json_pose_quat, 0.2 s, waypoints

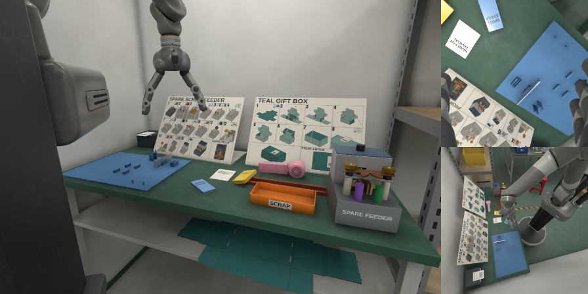R 479 -226 1059, 0 0 -100, 0 100 0, 152, tips 0 -92 176, 30 90 178, 0 90 178, -30 90 178. Base. Camera -279 -194 1130, 94 -22 -27, -24 -97 -1
{"arm": {"position": [0.479, -0.226, 1.059], "rotation": [0.000, 0.000, 1.000, 0.001], "gripper": 0.152, "thumb": [0.000, -0.092, 0.176], "index": [0.030, 0.090, 0.178], "middle": [0.000, 0.090, 0.178], "ring": [-0.030, 0.090, 0.178]}, "base": [0.000, 0.000, 0.000]}

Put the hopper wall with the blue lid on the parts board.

{"arm": {"rotation": [0.000, 0.000, 1.000, 0.000]}, "base": [0.000, 0.000, -0.127]}
